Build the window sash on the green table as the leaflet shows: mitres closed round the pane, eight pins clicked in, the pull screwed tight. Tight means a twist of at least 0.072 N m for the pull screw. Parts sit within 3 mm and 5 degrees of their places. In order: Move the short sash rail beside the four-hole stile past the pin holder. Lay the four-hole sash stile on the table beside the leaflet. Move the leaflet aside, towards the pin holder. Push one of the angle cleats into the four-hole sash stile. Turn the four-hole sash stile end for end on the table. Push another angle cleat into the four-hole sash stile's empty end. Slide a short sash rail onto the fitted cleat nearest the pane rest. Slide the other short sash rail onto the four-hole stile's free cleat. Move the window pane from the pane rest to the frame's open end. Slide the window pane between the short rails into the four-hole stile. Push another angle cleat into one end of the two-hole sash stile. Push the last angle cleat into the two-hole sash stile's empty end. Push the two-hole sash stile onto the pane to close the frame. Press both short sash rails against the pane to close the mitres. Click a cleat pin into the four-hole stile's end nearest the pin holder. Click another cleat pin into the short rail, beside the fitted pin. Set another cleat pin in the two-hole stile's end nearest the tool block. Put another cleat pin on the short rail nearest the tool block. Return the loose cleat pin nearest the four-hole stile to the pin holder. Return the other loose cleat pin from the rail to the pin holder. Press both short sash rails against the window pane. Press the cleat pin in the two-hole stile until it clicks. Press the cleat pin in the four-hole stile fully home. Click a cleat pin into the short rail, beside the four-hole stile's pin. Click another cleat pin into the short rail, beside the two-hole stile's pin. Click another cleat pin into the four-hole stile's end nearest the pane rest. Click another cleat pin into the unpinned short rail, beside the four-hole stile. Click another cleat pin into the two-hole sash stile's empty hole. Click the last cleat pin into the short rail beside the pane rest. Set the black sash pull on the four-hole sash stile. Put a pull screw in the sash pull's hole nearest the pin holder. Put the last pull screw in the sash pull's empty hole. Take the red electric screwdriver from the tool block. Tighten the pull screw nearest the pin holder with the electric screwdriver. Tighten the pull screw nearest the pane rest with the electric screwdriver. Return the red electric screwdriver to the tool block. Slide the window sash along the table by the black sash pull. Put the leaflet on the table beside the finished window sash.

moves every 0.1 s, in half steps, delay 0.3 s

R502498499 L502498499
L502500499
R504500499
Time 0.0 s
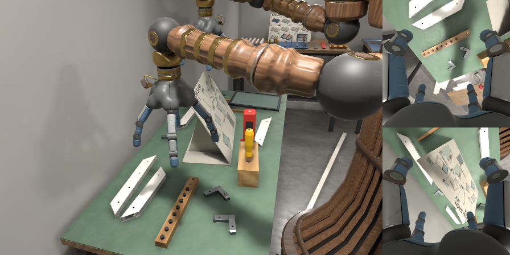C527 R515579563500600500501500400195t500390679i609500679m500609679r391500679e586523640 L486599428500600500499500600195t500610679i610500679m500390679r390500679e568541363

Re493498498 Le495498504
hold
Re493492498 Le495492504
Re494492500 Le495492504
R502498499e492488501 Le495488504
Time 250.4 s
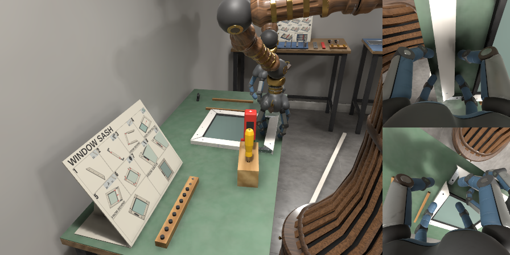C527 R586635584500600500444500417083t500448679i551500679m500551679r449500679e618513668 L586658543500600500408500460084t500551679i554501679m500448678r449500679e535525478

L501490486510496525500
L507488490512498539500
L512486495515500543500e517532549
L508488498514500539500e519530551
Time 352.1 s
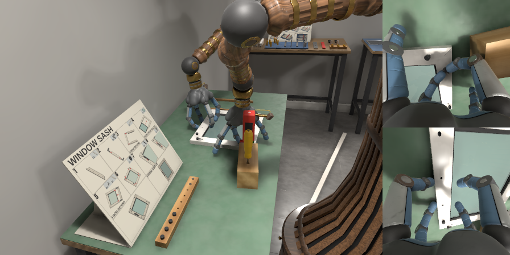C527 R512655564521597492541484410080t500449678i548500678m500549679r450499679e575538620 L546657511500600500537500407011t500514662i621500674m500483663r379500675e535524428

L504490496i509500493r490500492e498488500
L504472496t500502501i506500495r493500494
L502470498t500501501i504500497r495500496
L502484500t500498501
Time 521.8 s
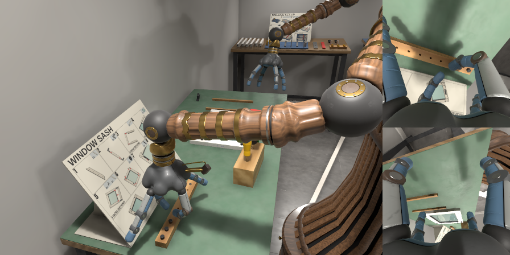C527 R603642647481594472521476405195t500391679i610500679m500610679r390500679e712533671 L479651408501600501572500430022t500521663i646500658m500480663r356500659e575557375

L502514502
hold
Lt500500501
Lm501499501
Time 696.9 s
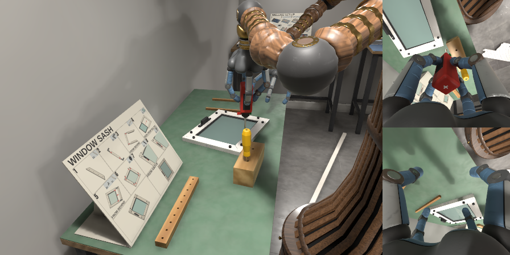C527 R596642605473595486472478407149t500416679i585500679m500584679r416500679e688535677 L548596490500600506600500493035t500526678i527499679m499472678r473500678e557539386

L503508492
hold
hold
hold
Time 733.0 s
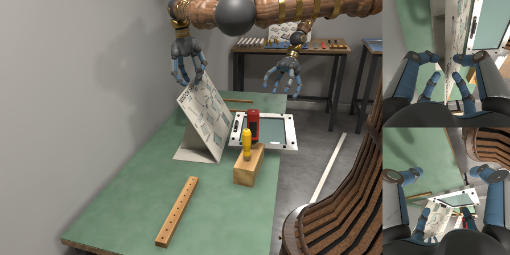C527 R613638615464585462510463408149t500416679i585500679m500584679r416500679e697500677 L497592545511599497585492552054t500537679i537500679m500464679r464500678e532522451

R509474517e492458497 L552460443502500506500e506482434
R509474517e510470493 L549472425e509490425
R507474520 L545478415
R507474518 L545482413
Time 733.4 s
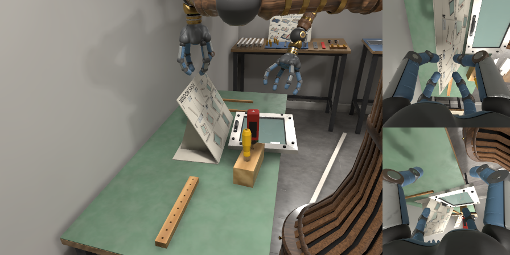C527 R615634619464585462510463408149t500416679i585500679m500584679r416500679e697494677 L505581539500600500586500552054t500537679i537500679m500464679r464500679e532514440

R509474517 L545482413
R509476517 L543482413498500498500e523492424
R507478518 L539482419
R505486510 L530486436
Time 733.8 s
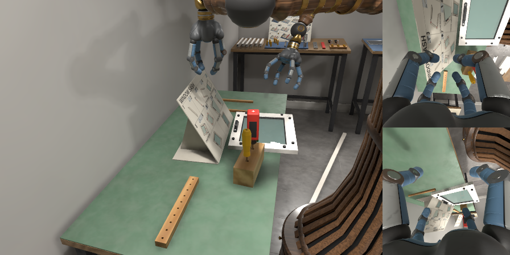C527 R616628623464585462510463408149t500416679i585500679m500584679r416500679e703488674 L515576522499600501586500552054t500537679i537500679m500464679r464500679e536512421

L521492455
L510496475
hold
hold
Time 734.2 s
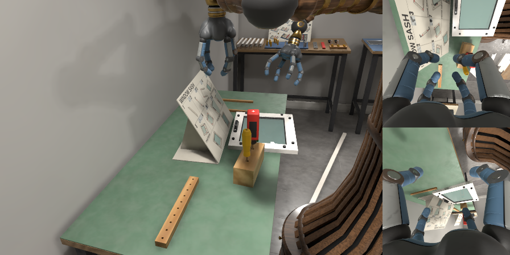C527 R618625626464585462510463408149t500416679i585500679m500584679r416500679e711488671 L523573506499600500586501552054t500537679i537500679m500464679r464500679e542511405

hold
hold
hold
hold
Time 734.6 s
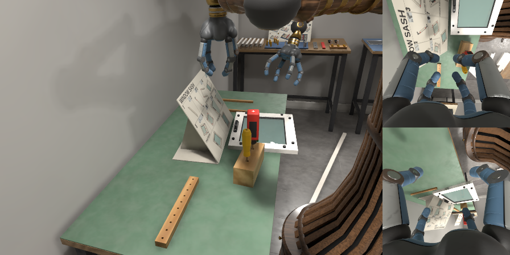C527 R617625627464585461510463408149t500416679i585500679m500584679r416500679e711488671 L523573505500600500586500552054t500537679i537500679m500464679r464500679e543511402

hold
hold
hold
hold
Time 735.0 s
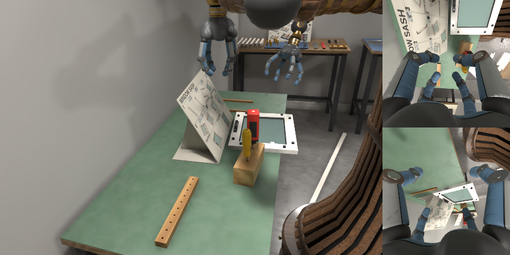C527 R617625626464585462510463408149t500416679i585500679m500584679r416500679e711488671 L523573505500600500586500552054t500537679i537500679m500464679r464500679e543511402

hold
hold
hold
hold
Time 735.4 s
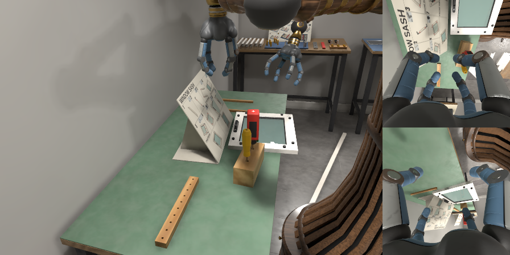C527 R617625627464585462510463408149t500416679i585500679m500584679r416500679e711488671 L523573505500600500586500552054t500537679i537500679m500464679r464500679e543511402

hold
hold
hold
hold
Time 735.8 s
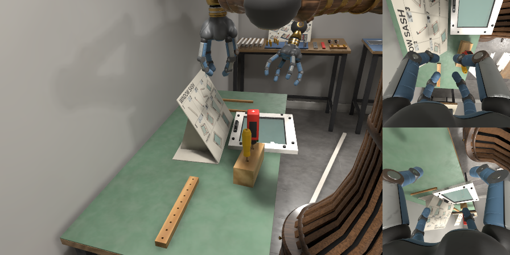C527 R617625627464585462510463408149t500416679i585500679m500584679r416500679e711488671 L523573505500600500586500552054t500537679i537500679m500464679r464500679e543511402

done
